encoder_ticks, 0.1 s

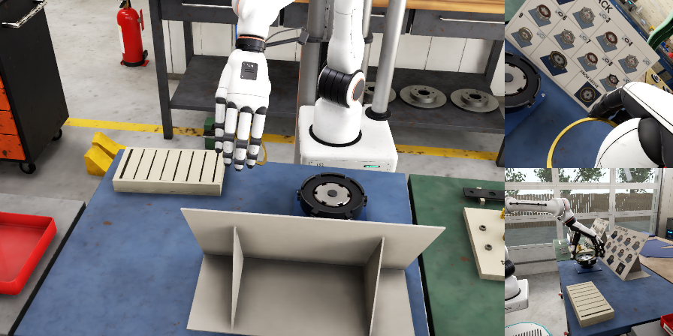R joints 36 -3 96 0 66 -61, 535 -262 165, -5 -11 -99, 100 -2 -5, 133, tips 21 -8 177, 30 139 178, 6 155 176, -19 153 169, -40 138 151. Torso joints 349. Base. Camera 1537 -221 850, -79 -3 -61, -4 100 1
2454,2017,3135,2044,2801,1356,133,21,-8,177,30,139,178,6,155,176,-19,153,169,-40,138,151,349,0,0,2048

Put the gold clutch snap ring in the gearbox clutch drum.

2456,2046,3122,2151,2876,1356,118,21,5,179,29,126,179,6,155,176,-19,153,169,-41,141,149,349,0,0,2048
